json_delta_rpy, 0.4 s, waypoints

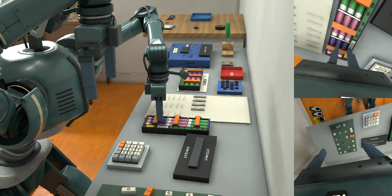R 318 -265 327, 0 0 -100, 0 100 0, 110. L 350 158 55, 0 1 -100, 16 -99 -1, 25. Base. Camera 564 -907 577, -21 89 -39, 98 22 -4

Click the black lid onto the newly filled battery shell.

{"right": {"position": {"x": 0.0, "y": 0.3, "z": -0.3}}, "left": {"position": {"x": 59.1, "y": -66.4, "z": 1.6}, "rotation": {"roll": -0.5, "pitch": -0.2, "yaw": 32.9}, "grip": 0.30}, "base": {"forward": -0.1, "left": 0.5, "turn_left": 0.0}}
